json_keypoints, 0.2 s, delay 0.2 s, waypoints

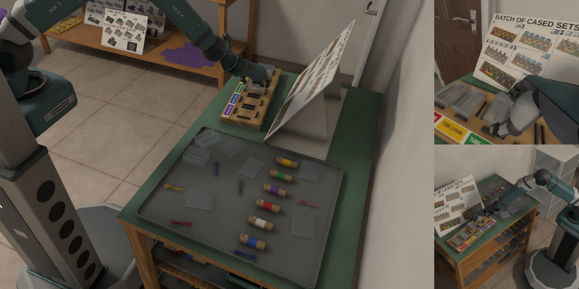R 519 -525 70, 52 3 -85, 6 -100 0, 42, tips 15 7 124, 15 85 126, 6 43 68. Base. Camera -452 -772 694, 68 28 -68, 38 -93 0
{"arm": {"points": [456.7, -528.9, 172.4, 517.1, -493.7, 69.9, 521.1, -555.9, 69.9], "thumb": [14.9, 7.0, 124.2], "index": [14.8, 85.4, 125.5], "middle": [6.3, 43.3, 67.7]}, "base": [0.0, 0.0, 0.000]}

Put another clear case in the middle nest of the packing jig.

{"arm": {"points": [461.9, -527.2, 158.0, 523.0, -500.3, 55.4, 525.8, -548.0, 55.7], "thumb": [15.0, 11.6, 124.2], "index": [15.0, 81.2, 125.6], "middle": [6.3, 43.3, 67.6]}, "base": [-0.1, 0.0, 0.001]}
